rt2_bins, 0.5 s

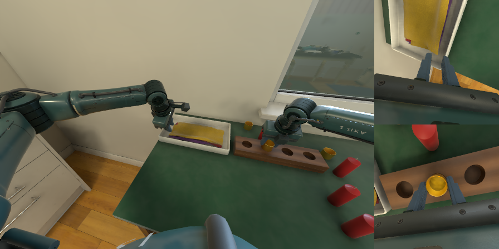R 561 -249 70, 30 -3 -95, -9 -100 0, 40. L 546 174 109, 38 -4 -93, -92 7 -38, 21. Base. Camera 114 16 481, 77 15 -62, 19 -98 0

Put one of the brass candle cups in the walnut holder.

0 128 128 122 128 128 128 180 128 128 128 128 128 128 206 128 128 128
